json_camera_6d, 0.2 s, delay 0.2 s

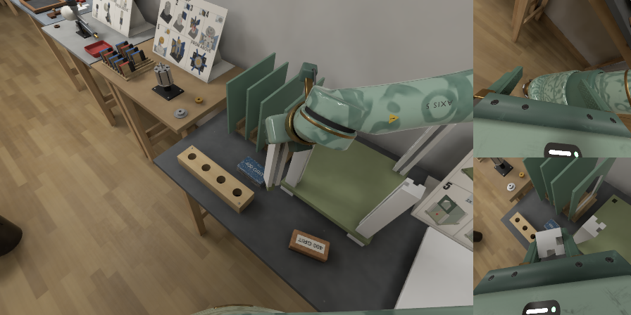R 94 -59 511, -14 -3 99, 97 -19 13, 36. L -354 457 568, 55 -7 83, 83 5 -55, 110. Base. Head -2 52. Camera 1475, 0 -61 -79
{"right": {"position": [0.094, -0.059, 0.511], "rotation": [-0.183, -0.982, -0.057, 0.973, -0.189, 0.132], "gripper": 0.036}, "left": {"position": [-0.354, 0.457, 0.568], "rotation": [0.005, -0.997, -0.083, 0.834, 0.051, -0.550], "gripper": 0.110}, "base": [0.000, 0.000, 0.000], "head": [-0.041, 0.912]}

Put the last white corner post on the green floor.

{"right": {"position": [0.184, -0.030, 0.488], "rotation": [-0.018, -0.999, -0.031, 1.000, -0.018, -0.011], "gripper": 0.026}, "left": {"position": [-0.354, 0.457, 0.568], "rotation": [0.005, -0.997, -0.083, 0.834, 0.050, -0.550], "gripper": 0.110}, "base": [0.000, 0.000, 0.000], "head": [-0.041, 0.912]}
